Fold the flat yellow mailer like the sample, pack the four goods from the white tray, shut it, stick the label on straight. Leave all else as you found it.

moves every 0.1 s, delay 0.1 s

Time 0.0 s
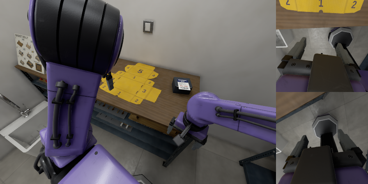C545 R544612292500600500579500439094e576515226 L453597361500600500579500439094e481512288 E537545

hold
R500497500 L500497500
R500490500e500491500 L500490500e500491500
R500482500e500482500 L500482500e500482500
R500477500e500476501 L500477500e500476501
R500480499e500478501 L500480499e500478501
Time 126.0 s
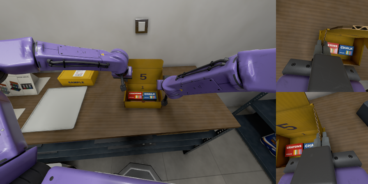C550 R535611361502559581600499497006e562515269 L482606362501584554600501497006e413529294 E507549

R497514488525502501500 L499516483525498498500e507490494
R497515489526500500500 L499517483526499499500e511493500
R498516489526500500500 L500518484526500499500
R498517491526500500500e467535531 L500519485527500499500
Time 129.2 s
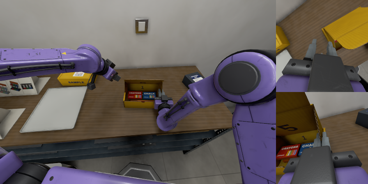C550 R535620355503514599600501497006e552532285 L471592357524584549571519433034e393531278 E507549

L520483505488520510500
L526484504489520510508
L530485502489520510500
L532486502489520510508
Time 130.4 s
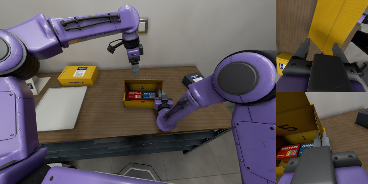C550 R535620355503514599600501497006e551532285 L500585358507600502511501401072e434531301 E507549

L533516491491515508500
L520519485
L508522481497504502500
L500526480498501500500
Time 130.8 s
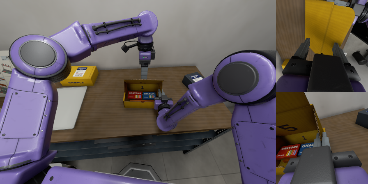C550 R534620355503514599600501497006e551532285 L508590355500600493497493400072e444535303 E507549

L499530484498500500500e489506504
L499532489497500500500
L500532495
L500529500499500500497
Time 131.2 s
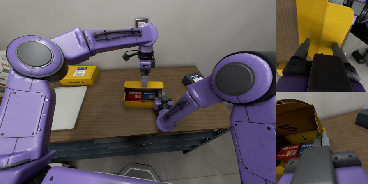C550 R535620355503513599600501497006e551532285 L508599351500599490497490401072e442537305 E507549

L500525503502500500500
L500521504505500500491
L500516505511499500500
L499514506517499500491
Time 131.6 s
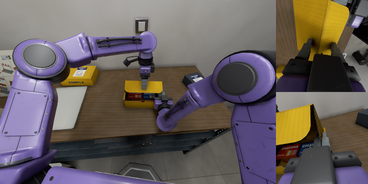C550 R535620355503513599600501497006e551532286 L508604352500600494497494400061e442538306 E507549

L499513506519499499500
L499511504519500499490
L499509504517500499490e490490493
L499509503516500500497e493491494
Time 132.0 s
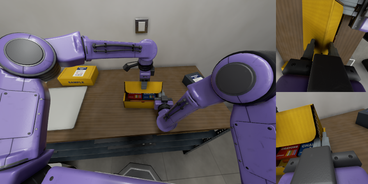C550 R535620355503513599600501497006e551532286 L508606353501599515498515401043e438533303 E507549

L500508503512500500500
hold
hold
L499506501
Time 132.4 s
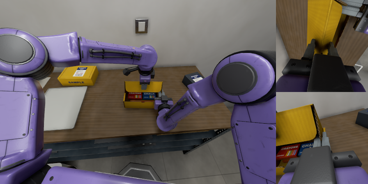C550 R535620355503514599600501497006e551532286 L508607354501597526498526403041e437531301 E507549

hold
hold
R500499501500500500511
hold
hold
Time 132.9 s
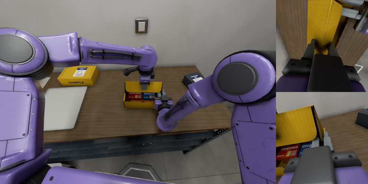C550 R535620356503514599600501497017e551532286 L508608354501597526497526403041e437531302 E507549

hold
R500501497
R500501487500499499500e504499500
R499501475e506498499
R499502465500500499500e502497498
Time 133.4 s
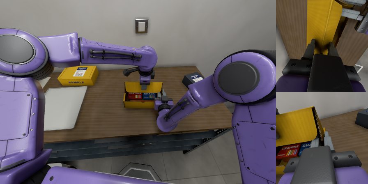C550 R535620352502514599600501497017e552532286 L508608354501597525497525403041e437531302 E507549

R503502465500503499500e504499500
R511501475500507500500e509501502
R521500487500511500500e513501503 L499504501501500500500
R528499496500513500500 L499509498507500500500
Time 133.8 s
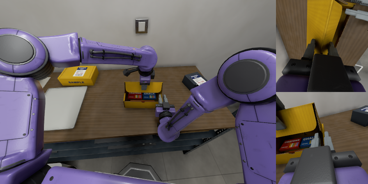C550 R537620343508514599600500492017e554532286 L508608354501597526497526403041e437531302 E507549

R531497502500511498500 L499514495513500500500
R532493509500505491500 L499520492519500500500
R532489516499497485500 L499523490523500500500
R532486520499491480500 L499525490525500500500
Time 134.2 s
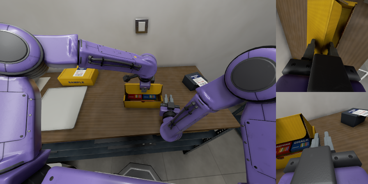C550 R547618345516513598599493484017e557530285 L508612352501591542498542409041e438527298 E507549

R531486521498488478500 L499525491525500500500e530482481
R531487520498488477500 L499524492523500499500
R531488519498488477500 L499521493517500499500
R530490518498488476500 L499515495507501499500
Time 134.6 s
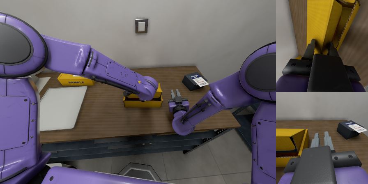C550 R556614351506512599595470497017e559525281 L508620349501577564498564423041e448522292 E507549

R531491516498488476503 L498509496497500500504
R534493516498487476500 L498504497490500500500
R538495515498487477500 L498503496486500501504
R541497514499487477500 L499505493482500501500
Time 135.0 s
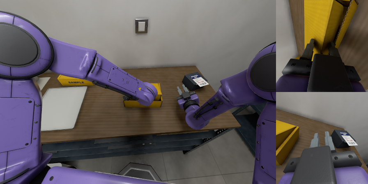C550 R567612356496514599584447511020e559524279 L508622348502580560498560420051e447523293 E507549

R543500511499488477500e511505505 L499506491478500501509
R543502508499488477500 L500508489475500500500
R543504506498488477500 L500509489474500500506
R543505504498488477500 L500512490473500500500
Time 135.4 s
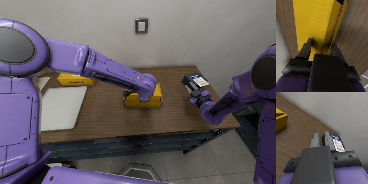C550 R580612359486517598566428522020e563526281 L508623345501592539498539408067e441527298 E507549

R543506503498488477500 L500513491474500500500
R543506501498488477500 L500515493474500500500
R542506500498488477500 L500515495477500500503
R542506499499488477500 L500511497484500500500
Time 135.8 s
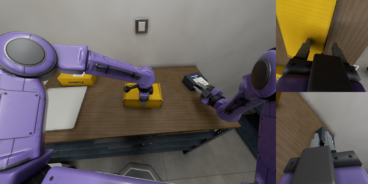C550 R593613360478524595542415531020e567529283 L508627342500599513498513401070e439536304 E507549

R542506498499488477500 L498501500491500500485
R541507497499488477500 L490479504e487498499
R540506497498488477500 L478464510499500500473e476491493
R536507498498487476500 L461461519500500500500e464490491
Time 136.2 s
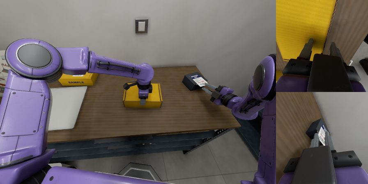C550 R606616359473531591516408536020e573533285 L505624343500600505498505400041e435537305 E507549

R532508502498488477503 L446470524500500500486e457495491
R528512512499490481500 L436481528499500500500e454501492
R523515519499493486500 L432487531499500500486e455505492
R516513517 L431489532e458508491
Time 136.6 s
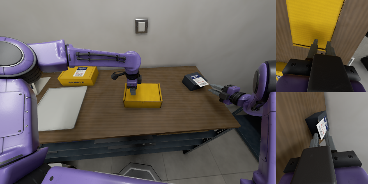C550 R616619361470539587491408538023e578539288 L488616351501600505498505400013e422536302 E507549

R508507510500498496500 L431489532499500501487e461509491
R503502503 L431489531499500501500e465511491
R500499500500500499500 L437489527
L455494519
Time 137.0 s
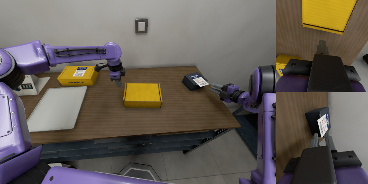C550 R618621364469540586487409538023e579542289 L467612361500600504498504400000e410539300 E507549

R500500500
hold
L499499501
hold
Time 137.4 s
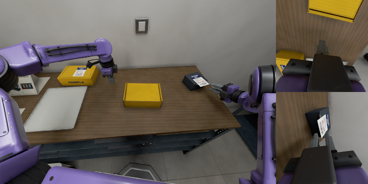C550 R618621364470541586487409538023e579541289 L460612364500600504498504400000e407540299 E507549

hold
hold
hold
R500501500 L500500500
hold
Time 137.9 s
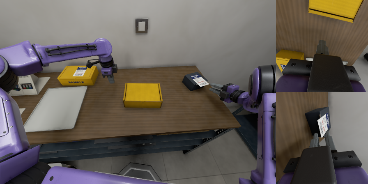C550 R618621364470541586487409538023e579541289 L461611364500600504498504400000e408540299 E507549

hold
hold
R495506514
R491512526
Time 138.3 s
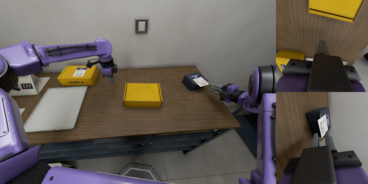C550 R618621364470541586487409538023e579542290 L460611364500600504498504400000e408540299 E507549

R488515532
R489513529
R492509521
R494506515
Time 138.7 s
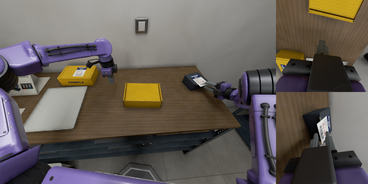C550 R614625373469541586486409539023e578547292 L460612364500600504498504400000e408540298 E507549

R496501509
R498497505500500500488
R499494502
R500493501
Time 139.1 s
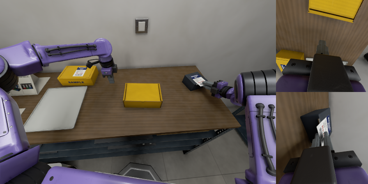C550 R614625376469541586486409539011e577548293 L460611364500600504498504400000e408540299 E507549

hold
R500497500
hold
R500499500500500500489
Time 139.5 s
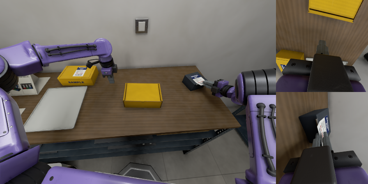C550 R614624376469541586486409538011e577548293 L460611364500600504498504400000e408540299 E507549

hold
hold
R500500500
hold
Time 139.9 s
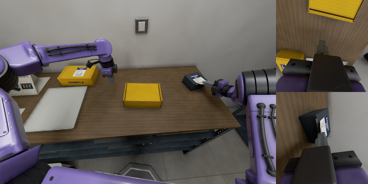C550 R614624376469541586486409539000e577548293 L460611364500600504498504400000e408540299 E507549

hold
hold
R500494500
R499485499
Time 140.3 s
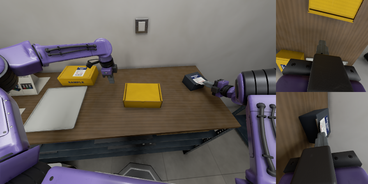C550 R614624376469541586486409539000e577548293 L460611364500600504498504400000e408540299 E507549

R496467494
R490452487
R473451482502503500500
R454462479503505501500
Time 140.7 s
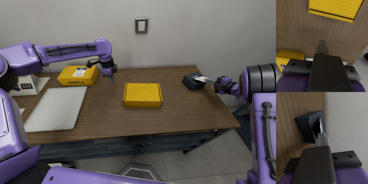C550 R611612373470540586487409538000e571539289 L460611364500600504498504400000e407540299 E507549

R438480480504507501500e451462478
R430493481504507501500e462463473
R427501481504507500500e476464469
R426504481504507500500e487466468
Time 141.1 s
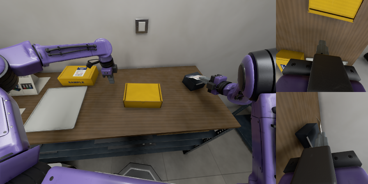C550 R591607367477536590490407535000e559527282 L461612364500600504498504400000e408540299 E507549

R425504480503507501500e492471470
R424504480503507501500e494477474
R424504480503507501500e494483479
R425505481503507501500e493488484
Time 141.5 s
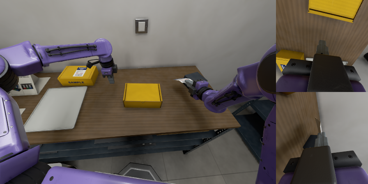C550 R568609362484532593494405531000e556519273 L460612364500600504498504400000e408540299 E507549

R426504481504507501500e493493490
R427504481504507501500e493498496
R427504481504507501500e494502502
R426504481503507500500e494507508
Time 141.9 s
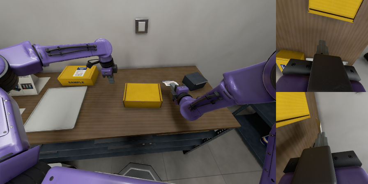C550 R544610356491528596497404528000e553517271 L460612364500600504498504400000e408540299 E507549

R426504481503507500500e489511512
R427504481503507500500e486516516
R433504482503507501500e485520519
R442503484503506501500e483520517
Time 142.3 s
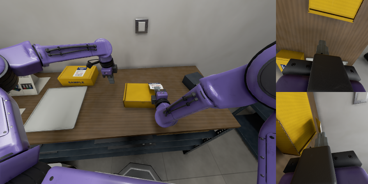C550 R522611351499524597499403524000e549521275 L460612364500600504498504400000e408540299 E507549

R461503488e486514511
R479501493e490508505
R492500497501501500500e496503502
Re499501501
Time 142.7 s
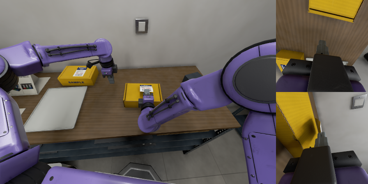C550 R512612348503523597500403523000e546525278 L460612364500600504498504400000e408540299 E507549

R500500500
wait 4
R501500500
hold
hold
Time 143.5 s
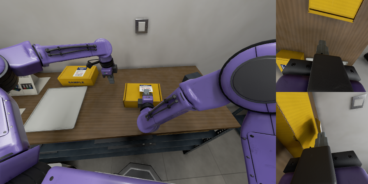C550 R512612348503522597501403522000e546525278 L460612364500600504498504400000e408540299 E507549

R500513501500499500500e503511511 L522501502
R501525502e501521519 L544502505
R501531502e500526522 L565503507
R502528503e500523519 L573504508
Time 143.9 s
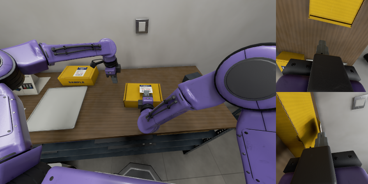C550 R512617348502522597500402522000e546530282 L470612365500600504498504400000e416540302 E507549

R501520502e502518514 L575504507
R500514500500499500500e504514511 L574503506
R499508499 L573504506
L572508507
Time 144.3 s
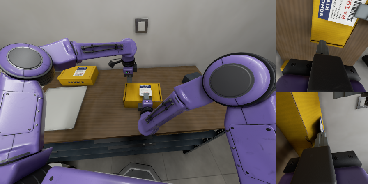C550 R512622348502522597500403522000e547535286 L493613367500600503498503400000e435542308 E507549

L563522506
L550536505
L531541503
L515536502
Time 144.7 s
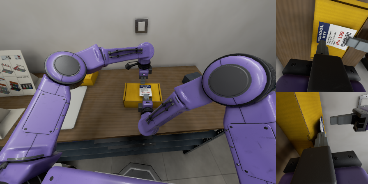C550 R512623349501522597500403522000e547535286 L510622369499600503498503400000e451550310 E507549

L505524501
R500500500500500500510
R500499498498500500500
R500498496495500500507
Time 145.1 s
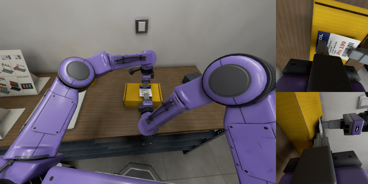C550 R512623349501523597500403523010e547535287 L512627369500600504498504400000e453553311 E507549

R500497488490500500500
R500496479486500500500
R501494472482500500500
R503491469481500500503e541480488 L500502500499499500500
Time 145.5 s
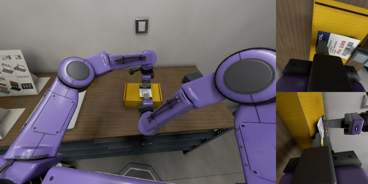C550 R512622344501535594500406535012e554531285 L512627369500600504498504400000e453553311 E507549

R516480473485499501500 L500496500e497502501
R531470480491497501504 L500489497e495497500
R546465492497495500500 L500488482500500500500
R555467502500495500504 L500491467
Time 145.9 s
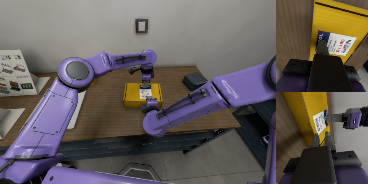C550 R519614336499547588500412547019e571523277 L512625368500600503499503400000e451552310 E507549

R560475512502495500500 L499503466
R564484520502495500503e569503465 L499513477
R568493522501495500500e568511464 L499515491
R571498520501495500504e559510461 L500510499
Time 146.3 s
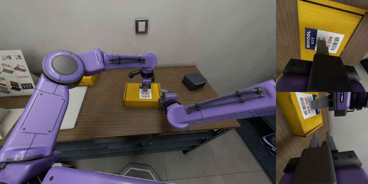C550 R539608341494545589497411545026e593522266 L512627360500600504498504400000e447547310 E507549

R573500512501495500500 L500497500
R568500504501496500500 L500489496
R549501500501497500500 L500487481
R527501499 L500492466
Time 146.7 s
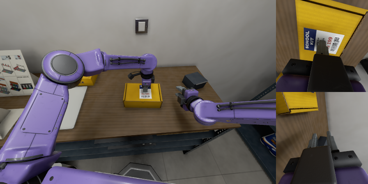C550 R559608344489544589495410544030e608526251 L512625358500600503498503400000e446546309 E507549

L499504467
R502500500 L498514478
L498515492
L499507498
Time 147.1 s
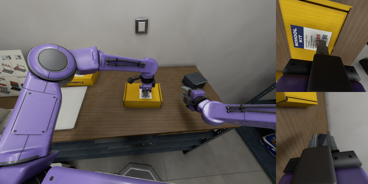C550 R562608344489544589494410543030e611527250 L512627350500600504498504400000e445542308 E507549

L494485498e490494497
L487466497501499500510e481484492
L476457496505495498507
L468461496510491497500
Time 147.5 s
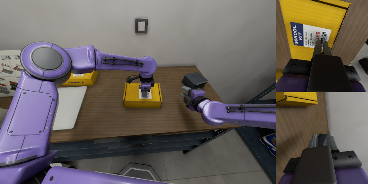C550 R562608344489544589495410543030e610527249 L508620349500600505499505400008e439538305 E507549

L459471495514487496500
L453479494516485495511
L447483493517485495500e449471464
L444485491517485494511
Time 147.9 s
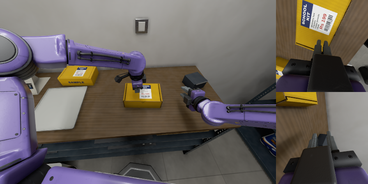C550 R562608344489544589495410543030e610527250 L494612348503598521515521403015e425527296 E507549

L442486491517485494500
L442486491517485495505
L442486491517484495500e456487454
L442486491517484495505e451498456
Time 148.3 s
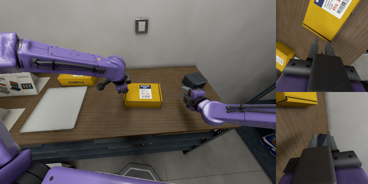C550 R562608344489544589495410543030e610527250 L477608346505592540532537412025e410521283 E507549

L441486491517484495500e440516461
L444486492516485495500e434532467
L458490494512489497500e449532478
hold
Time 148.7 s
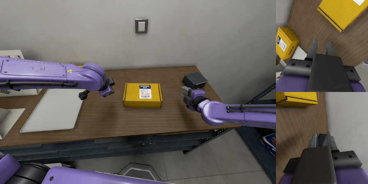C550 R562608344489544589494410543030e611527250 L459604343503583556547548426030e391528272 E507549

hold
hold
hold
hold
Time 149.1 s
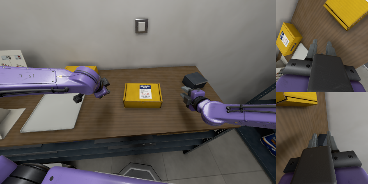C550 R562608344489544589495410543030e610527250 L457603343501582558549550428030e388530270 E507549

hold
hold
hold
hold
